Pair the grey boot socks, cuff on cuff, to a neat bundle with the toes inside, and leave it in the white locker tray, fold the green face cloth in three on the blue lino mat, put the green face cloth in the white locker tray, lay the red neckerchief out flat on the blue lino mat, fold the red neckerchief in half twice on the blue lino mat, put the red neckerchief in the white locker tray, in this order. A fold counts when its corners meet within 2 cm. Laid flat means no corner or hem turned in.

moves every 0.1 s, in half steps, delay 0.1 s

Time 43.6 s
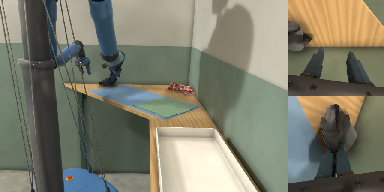C516 R441598687468582547453443568011e454535581 L395586688511591540404500527047e366551590

hold
R500498500
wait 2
R488476511503502495500
R477454524506504490500
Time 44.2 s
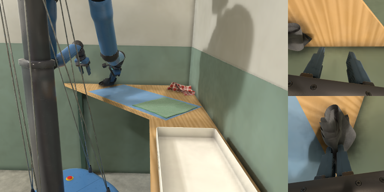C516 R441597688468582547453443568011e454535581 L395586688511591541404500527047e366551590

R473442528508504488500
R475440526508504488500
R480430519506504490500
R488420513505504493500
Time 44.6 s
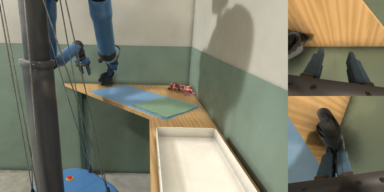C516 R436585693476582552451444566011e450535582 L395586688511591541404500527047e366551590

R495412507503502495500
R497406503503500497500
R498402500503502497500
R498396502503502495500
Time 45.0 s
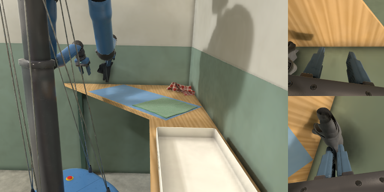C516 R434569695480582554450444566011e449534584 L395586688511591540404500527047e366551590

R498388500503500495500
R499382494503500497500
R498382492505502497500
R499388494
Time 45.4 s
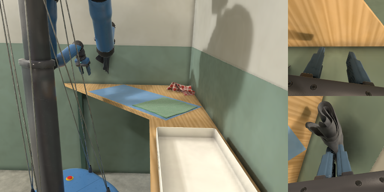C516 R434546696484581556448445566010e447529589 L395587689511591540404500527047e366551590

R499394494506500499500
R499394494510500500500
R499392494513500501500
R501392494511500502500
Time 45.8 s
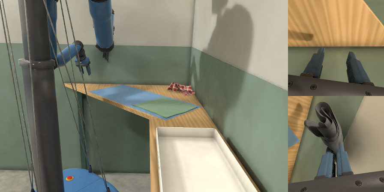C516 R434523696486579560448443563010e446524595 L395587689511591540404500527047e366551590

R500392492511500502500
R498392492511500502500
R499394494511500502500
R499400494511500502500
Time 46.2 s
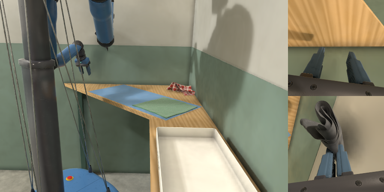C516 R434504696485575565449438560010e446516602 L395587689511591540404500527047e366551590

R498434492509500502500
R500480492
R500510502
R501512506
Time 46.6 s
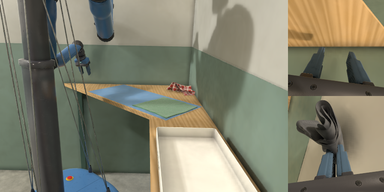C516 R434487694485570569449434556010e446510606 L395586688511591541404500527047e366551590

hold
hold
hold
R499500496
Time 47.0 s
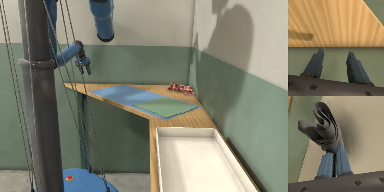C516 R434489695485571569450434556010e446510605 L395587689511591540404500527047e366551590

R499500496
hold
hold
hold
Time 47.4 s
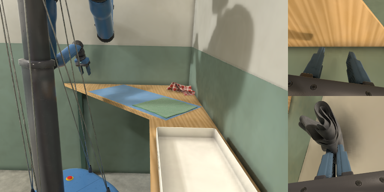C516 R434489695485571569449434556010e446511605 L395586688511591541404500527047e366551590

hold
R500498498
hold
hold
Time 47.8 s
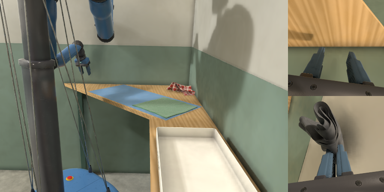C516 R434489695485571569449434556010e446511605 L395586688511591541404500527047e366551590

hold
hold
hold
hold
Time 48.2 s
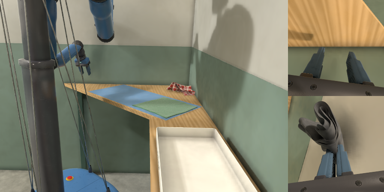C516 R434489695485571569449434556010e446511605 L395586688511591541404500527047e366551590

R521508465501512514500
R542518431500522529500
R552524419499524535500
R555528422499526533500
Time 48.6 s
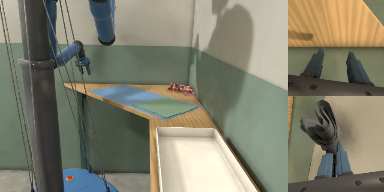C516 R438491688483569571461429559010e449517601 L395587689511591540404500527047e366551590

R556536430497528523500
R558544438492530512500
R561550444489530506500
R565556449489530505500
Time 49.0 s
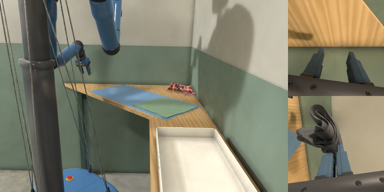C516 R451499672486567573487426566010e455528590 L395586688511591541404500527047e366551590

R567558449489530505500
R567556449491532504500
R567556449490532502500
R565556449490530502500
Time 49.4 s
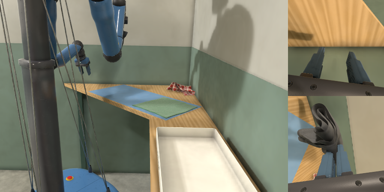C516 R465511661500572569506431572010e458537579 L395586688511591540404500527047e366551590

R565554449489530505500
R565554449489530505500
R565556451488530503500
R565556451488530503500
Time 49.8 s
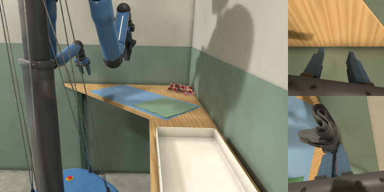C516 R480523649513578562524437574010e460543568 L395586688511591540404500527047e366551590

R565554449488530503500
R562552445488530503500 L502498498
R559548442491530504500 L505498497
R556544439491532504500 L509498494
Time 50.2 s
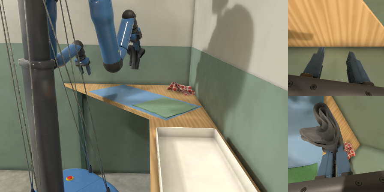C516 R492534640523582552540444572010e461546558 L395586688511591541404500527047e366551590

R553538433493532504500 L512498491500506502500
R550532430494532501500 L516498488499514504500
R547526426496534501500 L519496486497520505500
R544522421500536502500 L525496482495526507500
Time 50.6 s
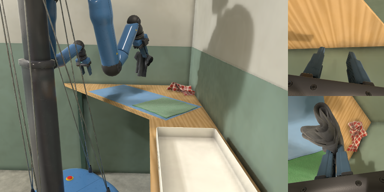C516 R506545623532586539560449562010e460549549 L398586686512591540405498532047e366551589

R541518415500536502500 L529496481495528507500
R538512412500536502500 L530494479493528508500
R536510410500536502500 L532494477493528508500
R535510408500536502500 L534496476495528507500
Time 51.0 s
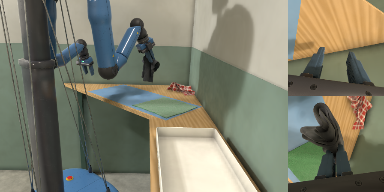C516 R514548607539587531573450546010e457551539 L403585683514593535412495548047e366551591

R535510408500536500500 L534496478495528507500
R535508408500536500500 L534494478495528507500
R535508408500536502500 L534494476495528507500
R535508408500536502500 L534496476495528507500
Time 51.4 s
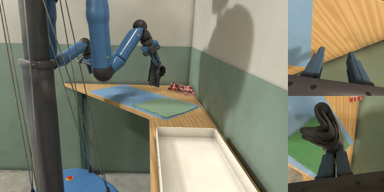C516 R522551587546587520583451524010e452552531 L410584678515595528425492566047e366551594

R538508410500536502500 L534496476493528508500
R538508410500536500500 L534494476493528508500
R535510408500536500500 L534494478495528507500
R535510408500536502500 L532494479495528507500
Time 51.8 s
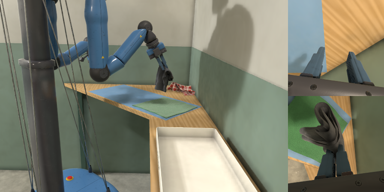C516 R531553564548587507588452497009e449552529 L419583672514597520444491582047e367552597

R533508409500536502500 L530496477496528509500
R528506414500534500500 L527496482495526507500
R515504448500522500500 L516496490497516505500
R504500483
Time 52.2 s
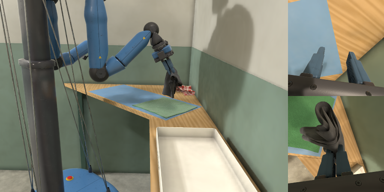C516 R538555544547588495584453474009e449552529 L426582667512598514463491593047e370552601

L500500500
R500498502
hold
hold
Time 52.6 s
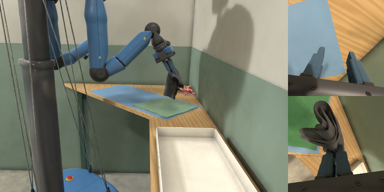C516 R539555542547588493583453471009e449552529 L426582667511598514465491593047e371552602

hold
R502500502
hold
hold
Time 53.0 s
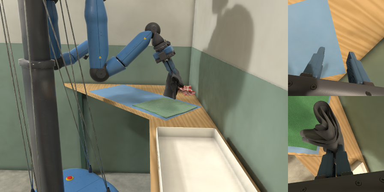C516 R539555542547588493583453471009e450552529 L426582667511598514465491593047e371552602

hold
hold
hold
hold
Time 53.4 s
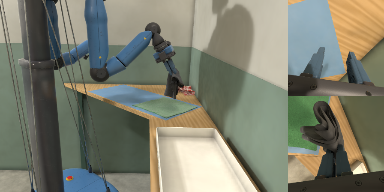C516 R539555543547588493583453471009e450552529 L426582667511598514465491593047e371552602

hold
hold
hold
R507502459500516500500 L509498494498512502500
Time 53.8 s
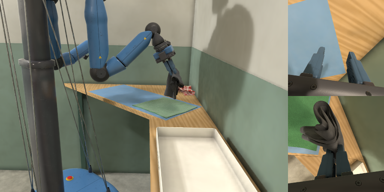C516 R539555542547588493583453471009e450552529 L426582667511598514465491593047e371552602

R513506419500530502500 L516498488497520505500
R513506403500534502500 L518498488497514505500
R509504402498534500500 L514498489
R501504402496532499500 L508498492
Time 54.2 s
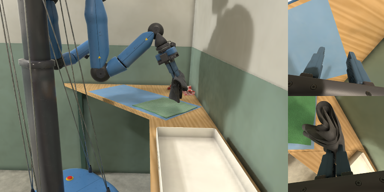C516 R541556529545588486578454457009e451552529 L429582665510599511475492596047e372552603

R495504401494532501500 L503498497
R491502402496532501500 L502498500
R490502400496532499500
R490504400494532501500
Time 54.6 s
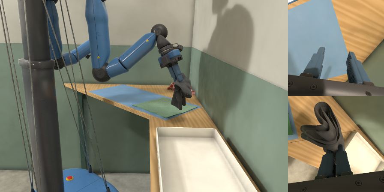C516 R541557507539588473566453441009e453552529 L430581664510599511475492596047e373551604

R488504400496532501500
R488502400496532501500
R488502400496532501500
R488502400496532501500
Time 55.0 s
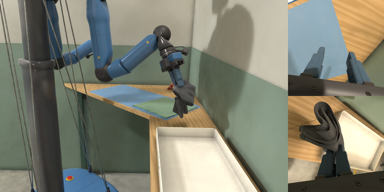C516 R538558485531587463551451429009e457551527 L430581664510599511475492596047e373551604

R488502400494532499500
R488502400494532499500
R488502400496532501500
R490502400496532501500
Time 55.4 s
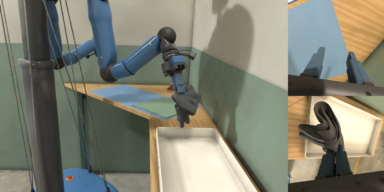C516 R536559463521586454532449420009e464550522 L430581664510599511475492596047e373551604

R490502398496534501500
R488502400496532501500
R489502402494530499500
R491514412494528499500
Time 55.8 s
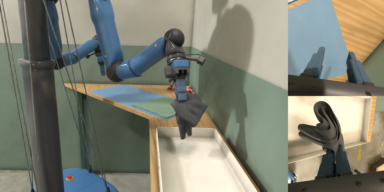C516 R533560441508585448513448416009e472548513 L430581664510599511475492596047e373551604

R492530426494524499500
R496552446490514500500
R499566466485504499500
R500566498489500498500
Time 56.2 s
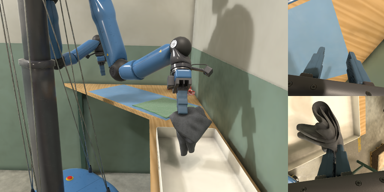C516 R532567424499582443499443418009e476545507 L430581664510599511475492596047e373551604

R499558525494500499500
R502550545
R502544555
R502544555502500500500
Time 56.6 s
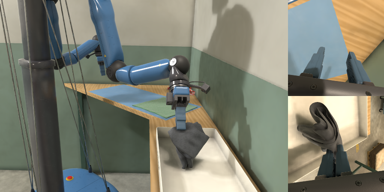C516 R532580428499579439499439421009e471548513 L430581664510599511475492596047e373551604

R499548551506500499500
R499550549510500500500
R500548547510500500500
R501546543512500499500
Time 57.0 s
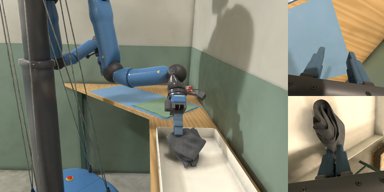C516 R532590439499582442499442418009e467550518 L430581664510599511475492596047e373551604

R502544538516500499500
R499542535516500499500
R499538531514500499500
R500524518510500500500
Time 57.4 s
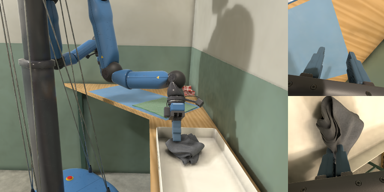C516 R532600448499587451499451413009e465550520 L430581664510599511475492596047e373551604

hold
hold
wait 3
R498502500502500500532
hold
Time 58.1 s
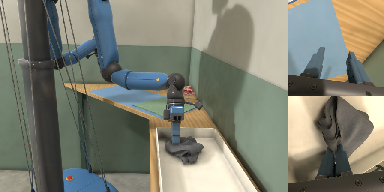C516 R532603450500589454499454411009e465550520 L430581664510599511475492596047e373551604

R500502500
R500502500500500502500
hold
hold
